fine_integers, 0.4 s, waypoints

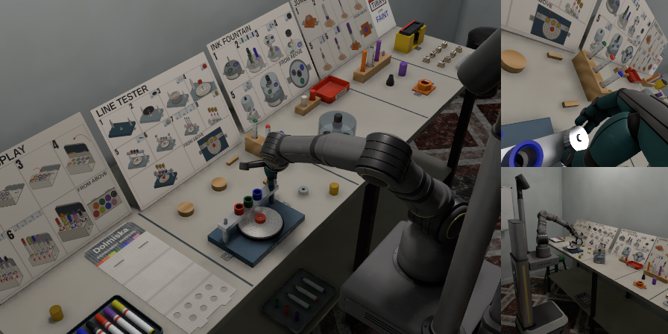R 490 34 933, 0 0 -100, 58 -82 0, 31, tips 13 18 104, 20 61 105, 5 61 105. Base. Camera -228 975 1920, 50 -60 -62, -77 -64 -1
49014,3392,93325,29915,9543,57,3066,1284,1768,10421,2017,6076,10497,517,6113,10488,0,0,0

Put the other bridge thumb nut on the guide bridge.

48644,2280,95727,29821,9794,49,3797,1284,1368,10421,2017,6476,10497,517,6413,10488,0,-1,0
